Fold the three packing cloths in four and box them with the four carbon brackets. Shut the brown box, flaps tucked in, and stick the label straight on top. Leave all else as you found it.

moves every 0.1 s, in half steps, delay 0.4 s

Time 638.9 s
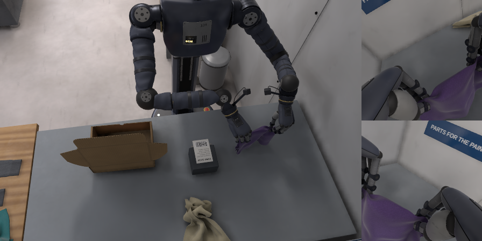C561 R580757375536593489538475411000t515538624i522551626m505551625r487547622l472549609e472723401 L611758385479598494480502598002t515464625i521448626m503447626r487452622l473451609e633747483

R489478499 L491478496499504502500
R496490500499502502500 L495488497
hold
R500500500
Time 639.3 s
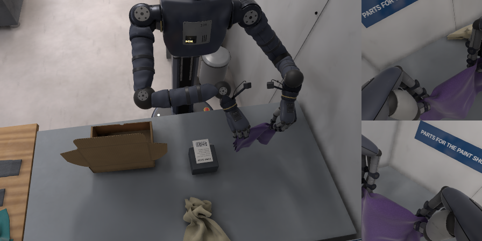C561 R575746374534593485532474409000t515538624i522551626m505551625r487547622l472549609e470719399 L607747383476597493486504599002t515464625i521448626m503447626r487452622l473451609e635744476

hold
hold
hold
hold
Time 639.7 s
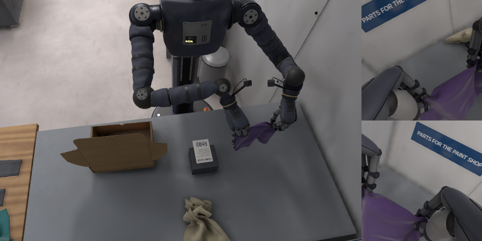C561 R574744373533593484531473409000t515538624i522551626m505551625r487547622l472549609e470717398 L606744382476597493488504599002t515464625i521448626m503447626r487452622l473451609e635744473

hold
hold
hold
hold
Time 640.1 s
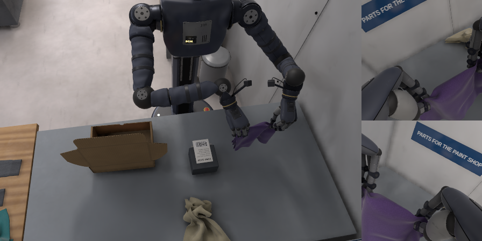C561 R574744373533593484531473409000t515538624i522551626m505551625r487547622l472549609e470717398 L606744382475597493488504599002t515464625i521448626m503447626r487452622l473451609e635744473

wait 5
R488496501 L488498501498502499500
R474494503501502498500 L476494499498504499500
R458492504499504497500 L461490499498508499500
R446490505498504499500 L447486499496510498500
R435488506500504500500e442494501 L434484499496510498500
